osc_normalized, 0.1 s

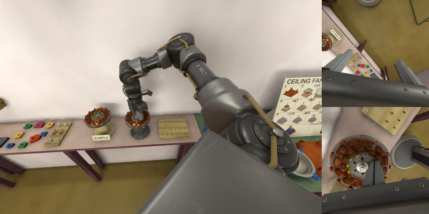R 522 -323 161, -11 -1 -99, -99 -5 11, 2. L 581 247 499, 0 0 -100, 0 100 0, 110. Base. Head -46 43. Camera 105 -58 692, 51 -53 -68, -72 -69 0

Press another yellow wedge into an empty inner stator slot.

[0.000, 0.000, 0.014, 0.000, 0.000, 0.000, 0.95, 0.000, 0.000, 0.000, 0.000, 0.000, 0.000, -1.00, 0.000, 0.000, 0.000, 0.000, 0.000]
